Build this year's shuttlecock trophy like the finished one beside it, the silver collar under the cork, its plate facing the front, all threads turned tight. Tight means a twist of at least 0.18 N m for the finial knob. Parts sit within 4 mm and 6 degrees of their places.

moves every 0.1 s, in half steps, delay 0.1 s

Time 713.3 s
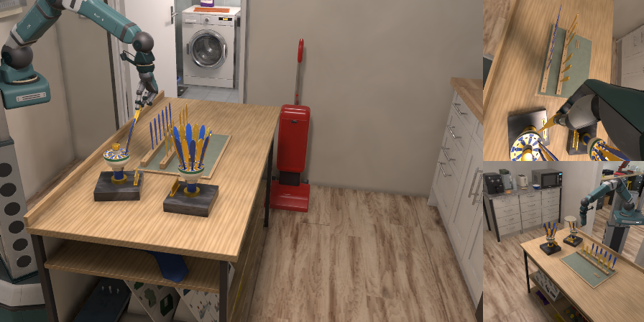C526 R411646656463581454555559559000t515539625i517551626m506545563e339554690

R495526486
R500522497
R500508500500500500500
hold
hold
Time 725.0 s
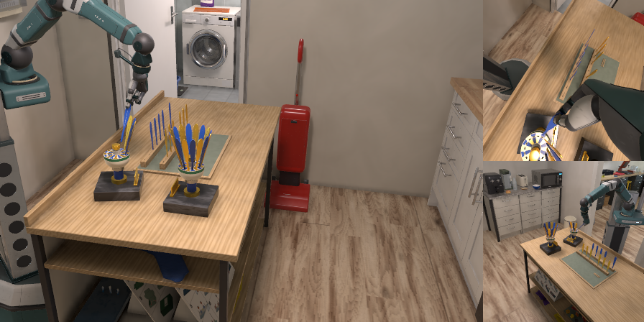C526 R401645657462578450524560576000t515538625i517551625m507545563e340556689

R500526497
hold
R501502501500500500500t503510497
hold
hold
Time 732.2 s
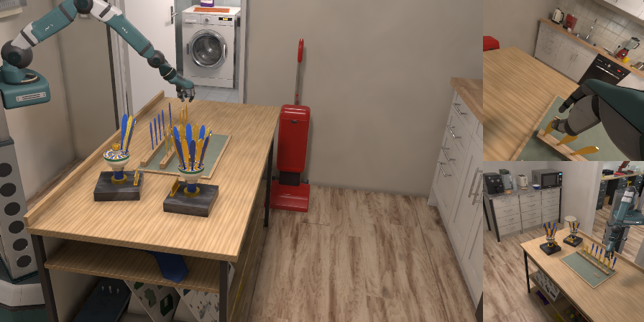C526 R444671755503596528599501486009t515530625i515563625m506543574e348563726

R497530500
R500524500t501502500i499500500
R500520500t500506499i500497499m500500499
R500518500t500501500i500499500m501500500
R500510500t500502499i501496499
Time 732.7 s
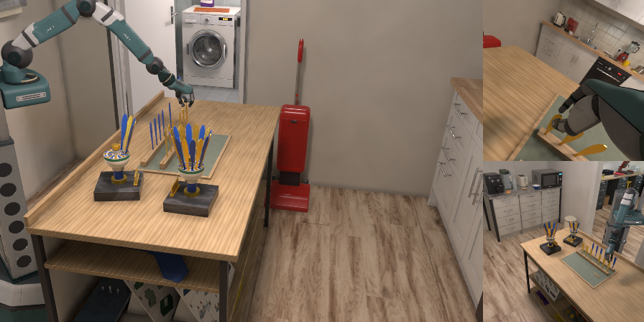C526 R443678756506596527599498488006t516532624i515562625m506543574e351567727

Rt500498501i500502501m500500501
Ri500501501
Rt500503501i500497501
Rt500505500i500495500
Rt500506500i501493500
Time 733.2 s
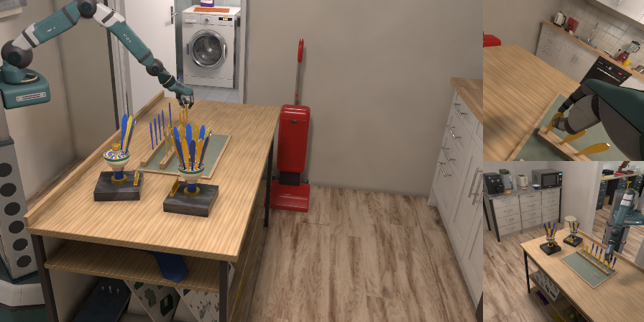C526 R443679756506596527599498488003t515534625i516560626m506543575e351567727

Rt500506500i501494500
Rt500505500i501494500
Rt499505500i500495499
Rt500504498i501494498m500500499
Rt500509497i501491497m500500497
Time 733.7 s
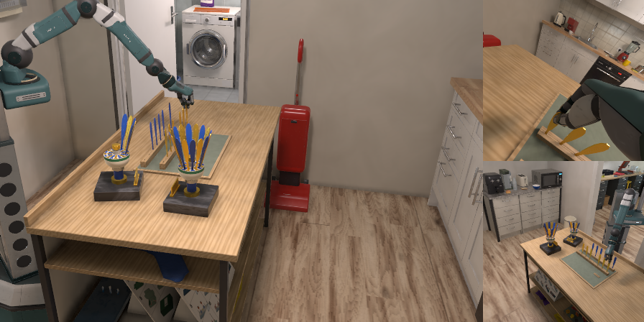C526 R443679756506596527599497488000t515539625i516553626m506543575e351567727

Rt501509496
Rt501510496m500500497
Rt501509497i501494498m500500497
R500490500m500500497
R499472501
R497454500m500500497
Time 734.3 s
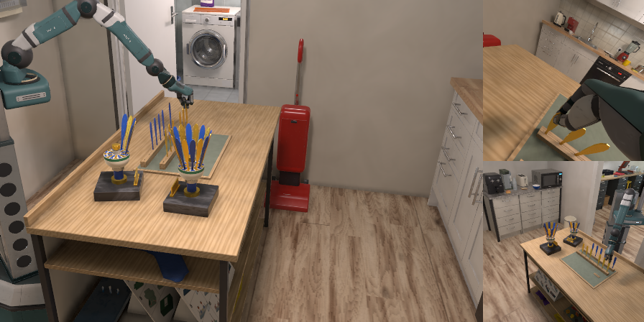C526 R443679755505596527599498488000t515538625i517551625m506543570e351567727

R492446497497496503500
R483452488490492507500m500500497
R472468480483484511500
R468478470479480512500t501510497i501495498m500500497
R470484460477478514500
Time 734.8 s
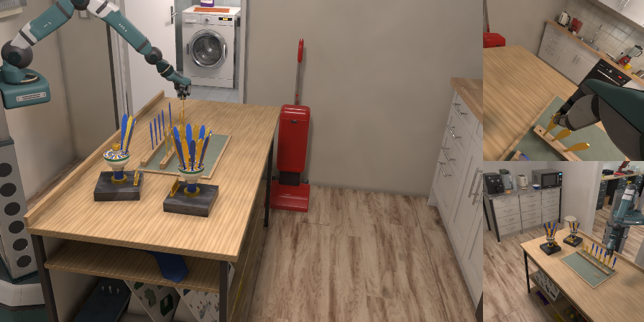C526 R440667753500598521600501495000t515538625i517550625m506543566e345559725

R475484451476476515500
R480484444476474515500m500501499
R484482437477474517500
R486482433479474515500
R487480432480474517500
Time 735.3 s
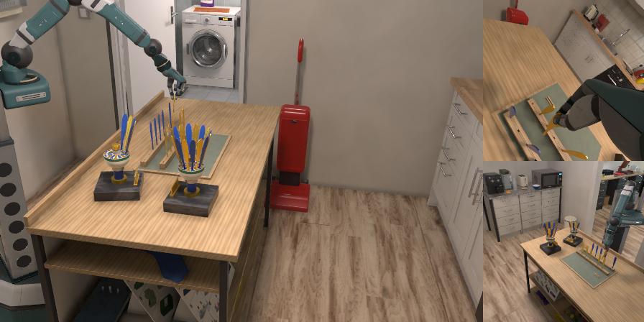C526 R432663739485599498598515515000t515538625i517550625m506544563e342555721

R487480429481474518500
R484480429483472517500
R482482429484470518500
R479482429487470518500
R477484430487472518500
